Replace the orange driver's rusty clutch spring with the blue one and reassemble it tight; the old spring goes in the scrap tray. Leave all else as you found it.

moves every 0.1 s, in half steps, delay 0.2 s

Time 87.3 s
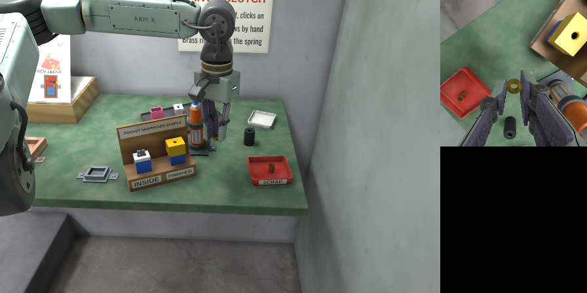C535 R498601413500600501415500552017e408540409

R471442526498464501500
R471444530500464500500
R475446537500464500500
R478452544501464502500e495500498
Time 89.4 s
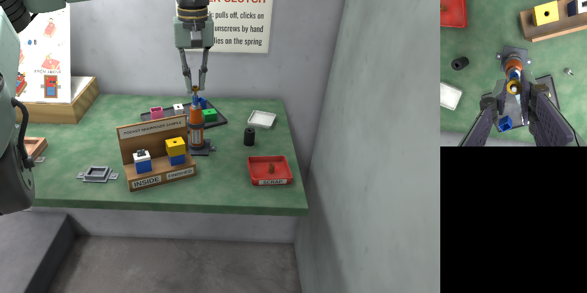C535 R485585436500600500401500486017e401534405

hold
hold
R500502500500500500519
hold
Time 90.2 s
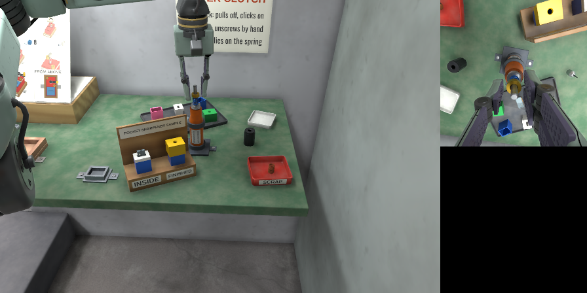C535 R486588436500600500401500486031e400535406

R500498500
R500490500
R500478500
R500466500
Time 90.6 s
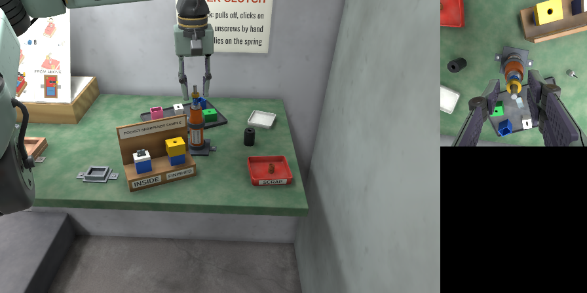C535 R485587436500600500401500486036e400535406

R503456501500498500510
R516454503500494500500
R534462507500488500500e539474503
R560476512498478501500e563476509
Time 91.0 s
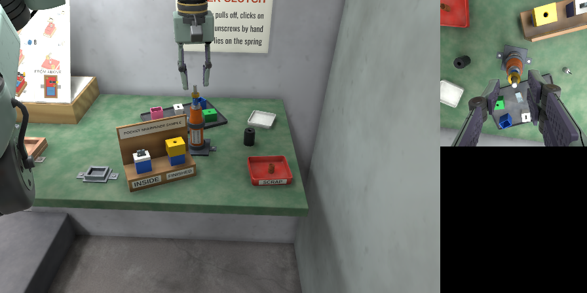C535 R486579436500600500401500485038e401532405

R576492517500470500500
R580518515501466502500
R576538515500464500500
R569558513502464499500
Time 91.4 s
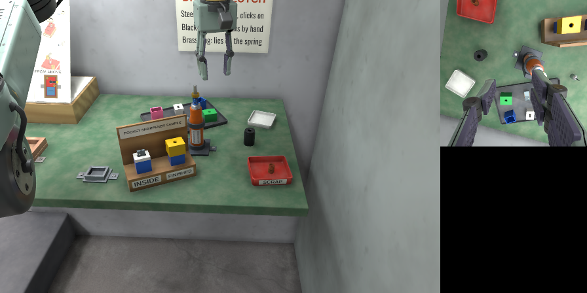C535 R502576439500600499407499464046e418528407

R562572513502466499500e554528512
R555582512502468499500e549532512
R548588510502470499500e542536510
R534586507501478497500
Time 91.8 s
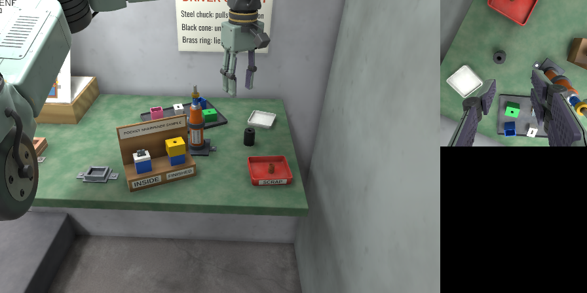C535 R515591442499600500419499441046e431535410

R523578504501486497500
R511558502
R504534501500498500500
R500516500
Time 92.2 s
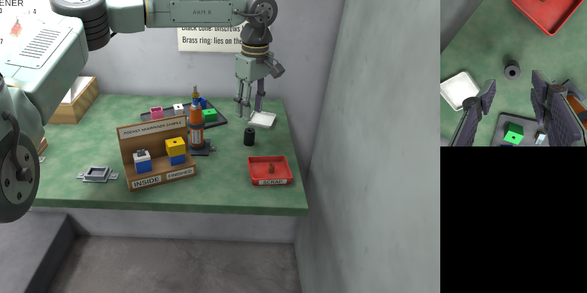C535 R521607443500600500426500433046e436543412

hold
hold
hold
R500510500
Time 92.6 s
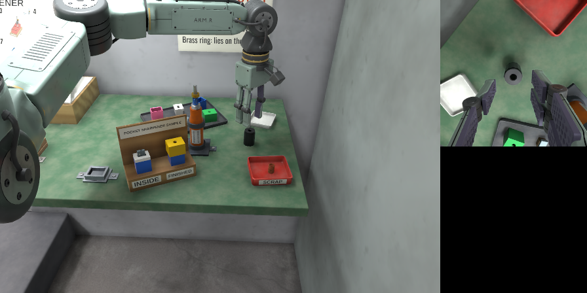C535 R521609443500600500426500432046e436544412

R500522500
R500536500e499512503
R500546500e501514502
R500550500
R500548500
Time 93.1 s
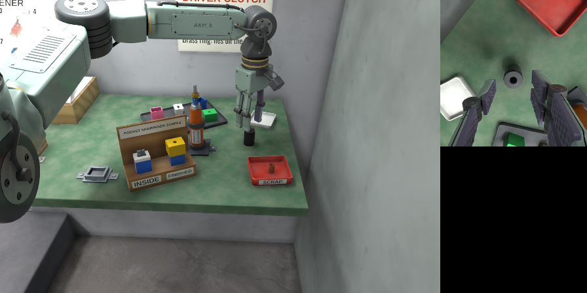C535 R521613443500600500426500432046e436546413

R500540500
R500530500
R500520500
R500512500
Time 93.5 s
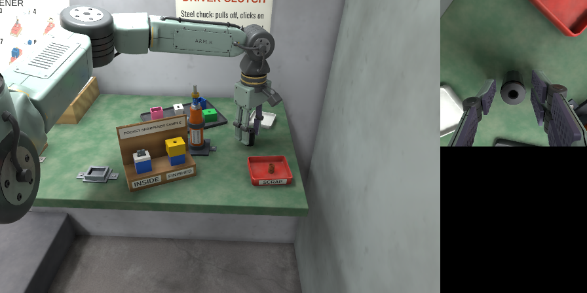C535 R521623443500600500426500432046e436550414

hold
hold
hold
R500500500500500500472
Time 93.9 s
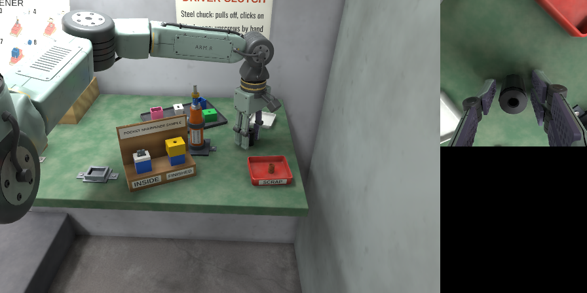C535 R521626443500600500426500432046e436552414

hold
hold
hold
hold
hold
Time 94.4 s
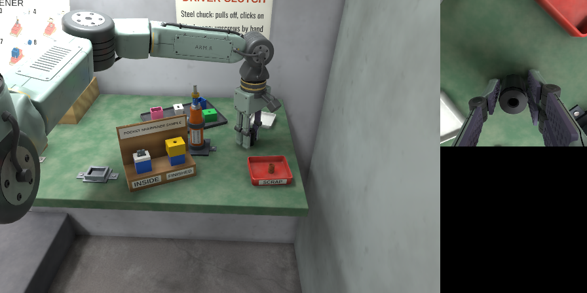C535 R521626443500600500426500432030e436552414

hold
hold
hold
hold
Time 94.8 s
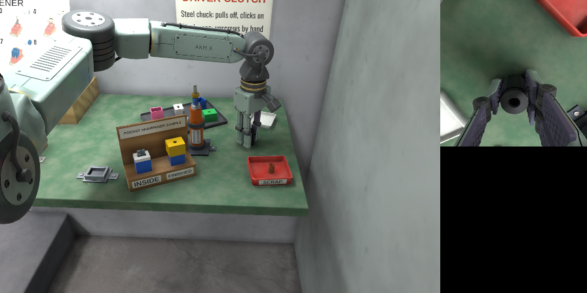C535 R521626443500600500426500432029e436552414

R500492500
R500480500
R496458499500496500500e495472498
R489430500500492500500e485460495
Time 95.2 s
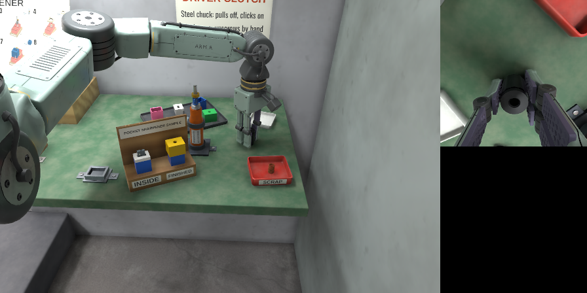C535 R521625443500600500426500432029e436552414

R477412496500482500500e474450493
R463408492500470500500e462444490
R454410491500464500500e455444487
R452412490498464501500e454448485
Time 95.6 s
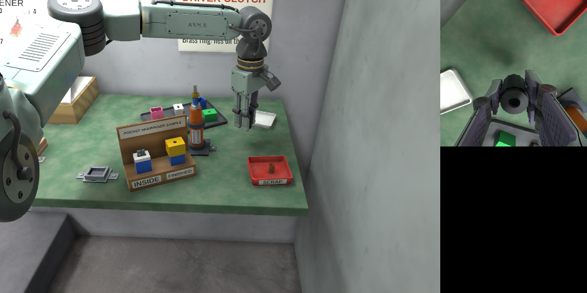C535 R516607442500600500437501423029e430541412

R446412488498462501500e451450482
R442416487498460501500e448472487
R438426489499462503500e446478486
R432432489499462503500
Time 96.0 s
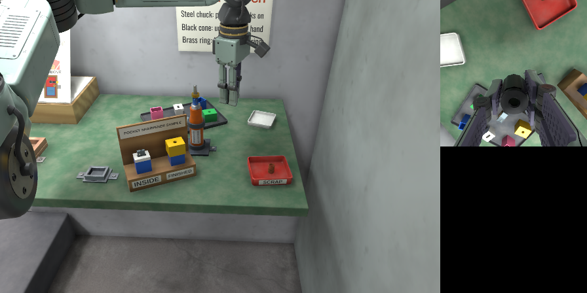C535 R506591440501600500457501410029e422532409

R429442486498464501500
R431460485500468500500
R445486490500476500500
R468506495498486501500
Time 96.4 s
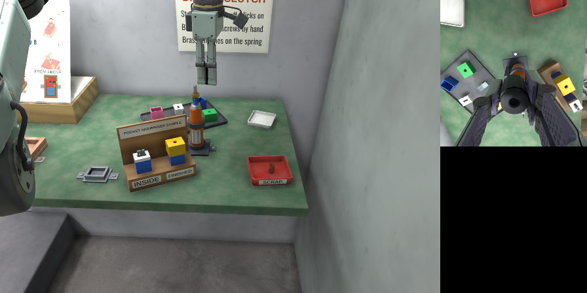C535 R492577437501600500483500401029e409526405

R487514498498494501500
hold
hold
hold
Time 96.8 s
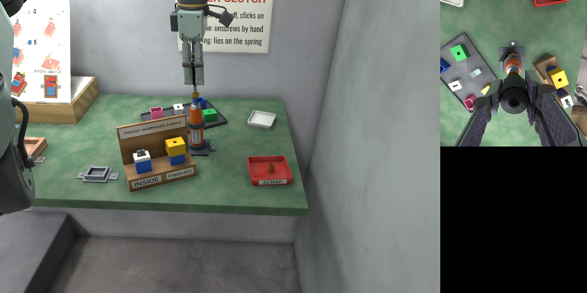C535 R485578436500600500493500400029e401525402

R500508500
R501518502
R501530502
R500542500e498512505
R500544500
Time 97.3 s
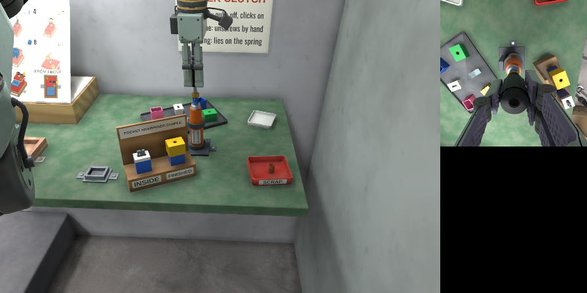C535 R485580436500600500493500400029e401527403

R500542500
R500536500
R500530500
R500520500
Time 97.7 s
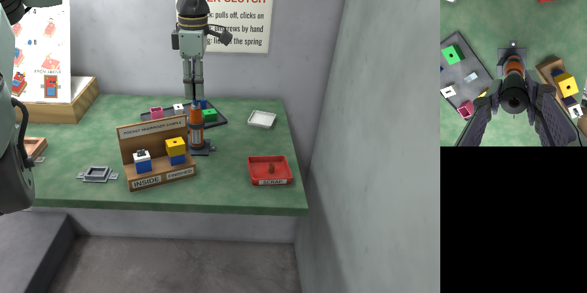C535 R486590436500600500493500400029e401530404

R500512500
R500506500
hold
hold
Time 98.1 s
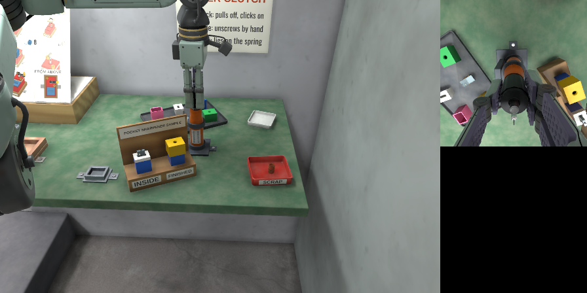C535 R485593436500600500493500400029e400532405

R500502500500546500500e499508503
R500502500500590500500
R500502500500610500500e496526508
R500502500500612500500
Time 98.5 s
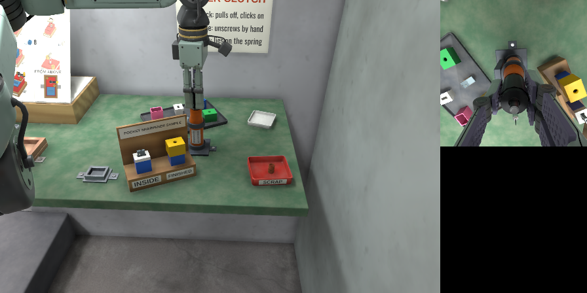C535 R486593436500600500471500404029e400534405

R500502500502610499500e496526508
R500502500500608500500
R498502501500612500500e498522505
R498502501499612498500
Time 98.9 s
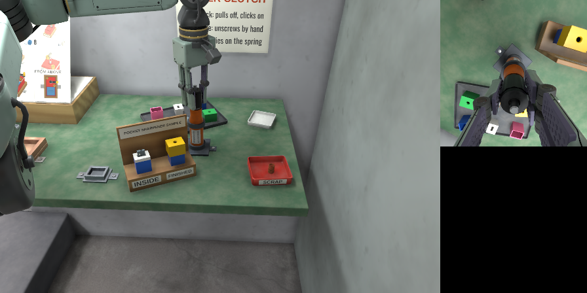C535 R486593436500600500411500455029e400539407

R498502501499612498500e498524505
R499502503499612498500
R499502503499612498500e499522504
R499502503499610498500
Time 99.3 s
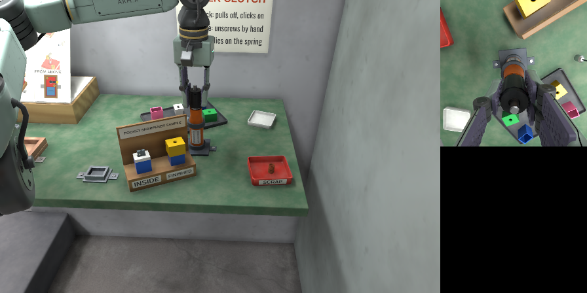C535 R485593436499600500407499536029e400544408

R499502503499610498500e499518504
R499502503499610498500
R501502504499608498500e501518504
R501502504497610499500
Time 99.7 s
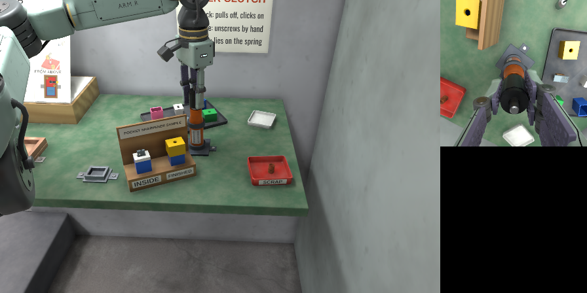C535 R485594436499600500453499588029e400547409

R501502504497610499500e501508502
R501502504497610499500e499482496
R501502504498612501500
R501502504498610501500e503506503
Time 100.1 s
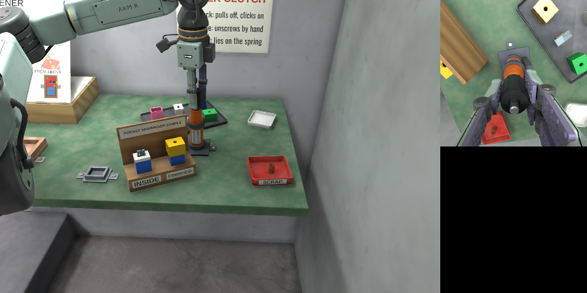C535 R485594436500600501531499595029e400550409

R503502503498612501500
R503502501498612501500e506512504
R503502501498610501500e502486499
R503502501500612500500e501480497
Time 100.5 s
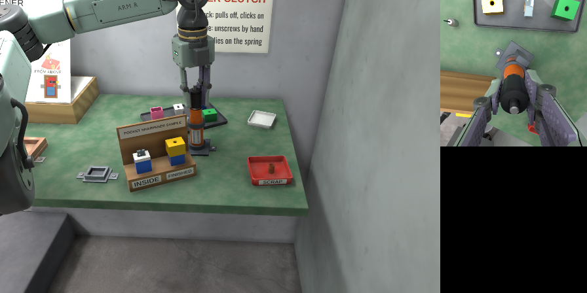C535 R485594436500600500595500533029e400551409

R503502501500610500500
R503502501500612500500e506512504
R502502499500612500500
R502502499500602500500e503512503
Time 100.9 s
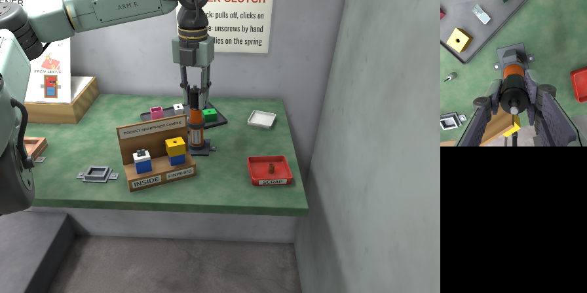C535 R485594436500600500588500452029e400550409

R502502499500564500500
hold
hold
hold
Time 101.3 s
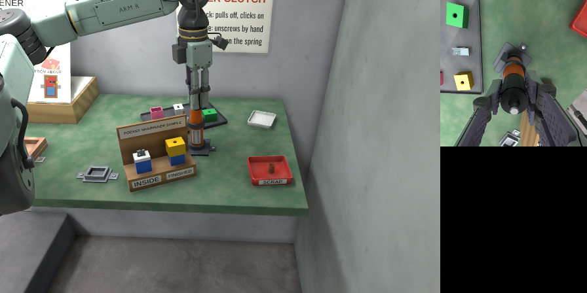C535 R485594436500600500546500411029e401551410

R502502499500500500510
hold
hold
hold
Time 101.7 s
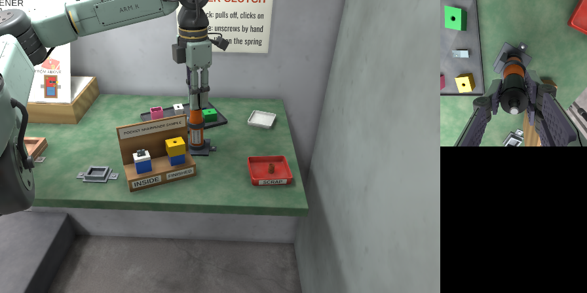C535 R485594436500600500546500411030e401551410

R500500500500474500500
R500500500500430500500e497490499
R500500500500400500500
R498498501500390500500e497482497
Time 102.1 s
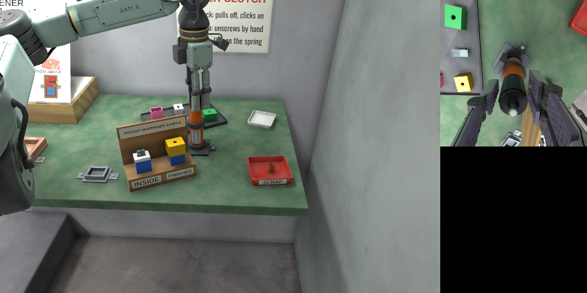C535 R486594436500600500552500415039e401552410

R498500501500388500500
R498500501500388500500e499480496
R500500500500390500500
R500500500501390502500e501478496
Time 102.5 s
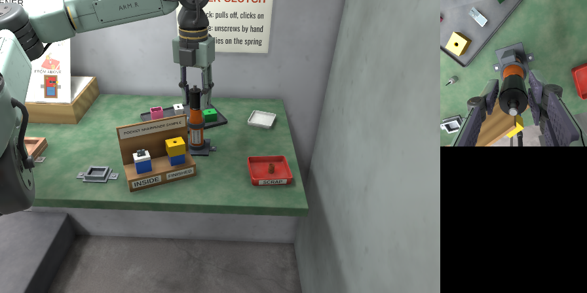C535 R485594436500600500597500476039e400549409

R500500500500390500500
R500498500500388500500e498478494
R498500501500390500500
R498500501500388500500e498476494
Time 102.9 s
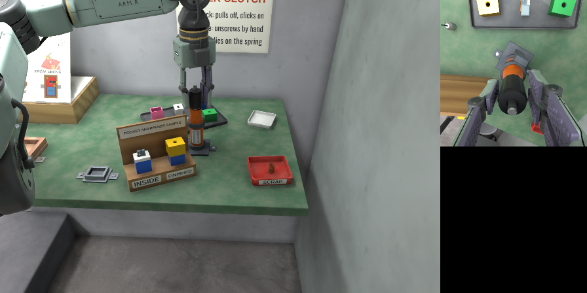C535 R486594436500600500583500555039e400544408

R500500500500388500500
R500500500500388500500e500474494
R499500498500390500500
R499498498500390500500e499472492
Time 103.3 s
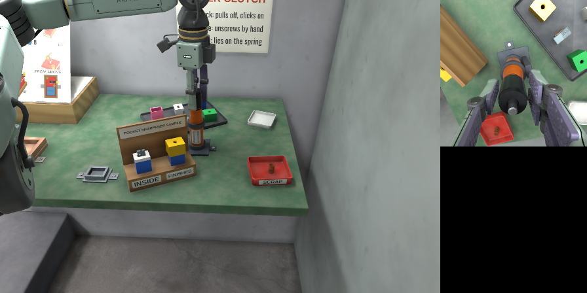C535 R485594436500600500506500600039e400538407

R500498500500388500500e501470491
R500500500499388498500e499492498
R500500500500388500500
R500500500500390500500
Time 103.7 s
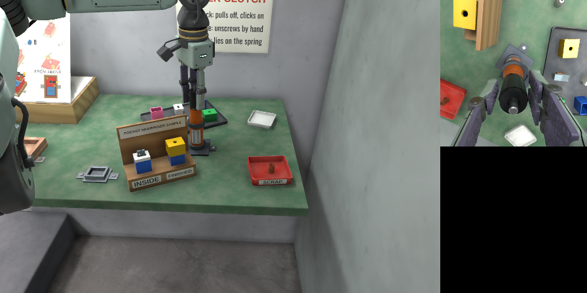C535 R485594436500600500430500572039e400534405

R501500497500390500500e499504503
R501500497500390500500
R502500499500388500500
R500500500500390500500e500500500
